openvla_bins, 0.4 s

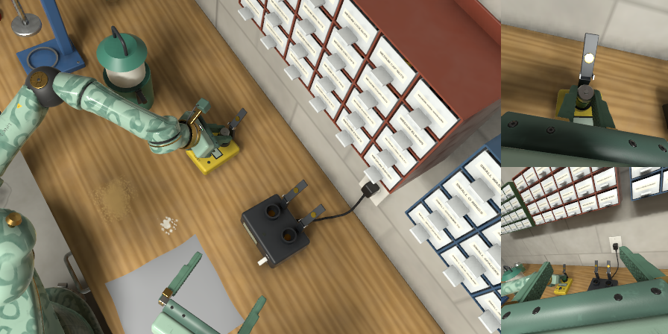R -37 180 727, 52 -71 48, 83 55 -10, 110. L -71 -85 1202, 59 -6 81, 51 80 -31, 24. Camera 1120, 10 -43 -90

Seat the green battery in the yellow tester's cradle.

128 128 128 128 128 128 255 128 129 130 128 128 128 0
